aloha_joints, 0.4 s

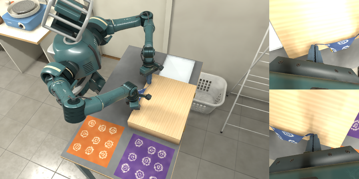R joints 115 34 -122 111 -78 58 -137, 435 -106 94, 9 15 -98, 45 -89 -10, 2. L joints 92 41 -94 112 -92 73 -136, 434 98 94, 10 -21 -97, -46 -88 14, 2. Torso joints 352. Base. Camera 709 -680 1091, -27 55 -79, 92 38 -5
[1.600, 0.723, -1.641, 1.959, -1.598, 1.276, -2.372, 0.02, 2.003, 0.597, -2.125, 1.934, -1.355, 1.005, -2.398, 0.02, 0.352, 0.000, 0.000, 0.000]

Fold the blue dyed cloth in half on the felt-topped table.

[1.601, 0.722, -1.640, 1.950, -1.595, 1.280, -2.377, 0.01, 1.999, 0.596, -2.123, 1.921, -1.352, 1.010, -2.405, 0.02, 0.351, 0.000, 0.000, 0.000]
